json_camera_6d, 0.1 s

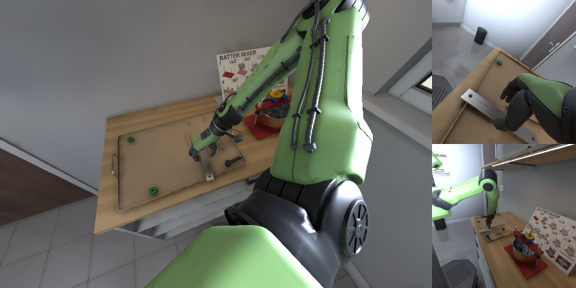R -46 50 596, 0 61 80, -96 21 -16, 44, tips 15 18 124, 23 76 125, 6 77 125, -10 40 66. Base. Head -41 53. Camera 559, 0 -61 -80
{"arm": {"position": [-0.046, 0.050, 0.596], "rotation": [0.265, 0.768, -0.583, -0.964, 0.210, -0.162], "gripper": 0.044, "thumb": [0.015, 0.018, 0.124], "index": [0.023, 0.076, 0.125], "middle": [0.006, 0.077, 0.125], "ring": [-0.010, 0.040, 0.066]}, "base": [0.000, 0.000, 0.000], "head": [-0.713, 0.919]}

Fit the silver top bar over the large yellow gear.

{"arm": {"position": [-0.046, 0.052, 0.598], "rotation": [0.265, 0.768, -0.583, -0.964, 0.210, -0.161], "gripper": 0.044, "thumb": [0.015, 0.017, 0.124], "index": [0.023, 0.076, 0.125], "middle": [0.006, 0.076, 0.125], "ring": [-0.010, 0.040, 0.066]}, "base": [0.000, 0.000, 0.000], "head": [-0.711, 0.919]}
